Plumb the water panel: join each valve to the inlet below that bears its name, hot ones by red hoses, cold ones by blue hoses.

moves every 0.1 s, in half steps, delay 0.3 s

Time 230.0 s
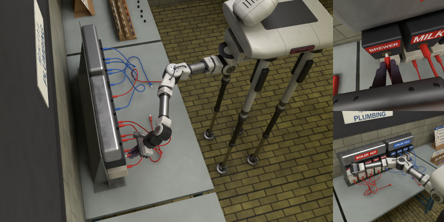C555 R466864431433572483476500597012e515823531

hold
R484504497
R480504496
R478504497
R475504495
R470504493
R466504492
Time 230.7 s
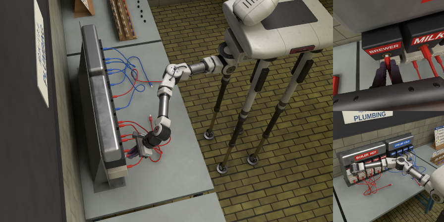C555 R466864431434573483476500597012e516823530

R463504491
R459506490
R455506492
R453506490
R453506490
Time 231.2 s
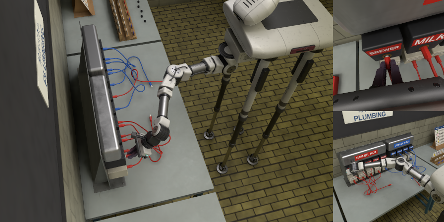C555 R465864430435575485476499597012e516824528

R495508497500500500500
hold
hold
hold
hold
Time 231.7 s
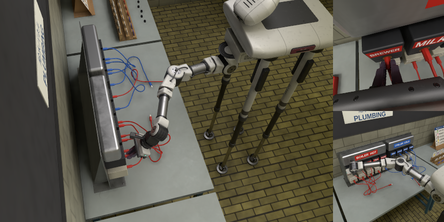C555 R464864430436575485476499597012e516823529

hold
R497508499
R502508499
hold
hold
R500500500500500500500
